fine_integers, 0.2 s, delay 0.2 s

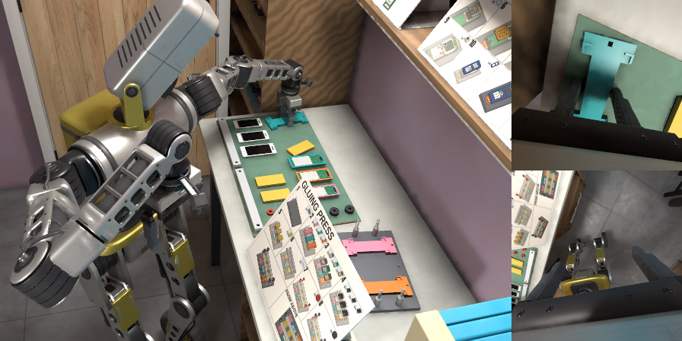R 307 -149 419, 0 0 -100, 0 -100 0, 110. L -3 762 23, 0 0 -100, 85 -52 0, 50. Base. Camera 835 -665 1211, -42 62 -66, 80 60 5
30713,-14931,41890,-31416,-2,0,11000,-283,76180,2260,-27360,-15335,8,5018,0,0,0

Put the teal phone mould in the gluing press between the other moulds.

30713,-14934,41898,-31416,0,1,11000,-278,76189,2285,-27354,-15334,-11,2918,2,-2,-4
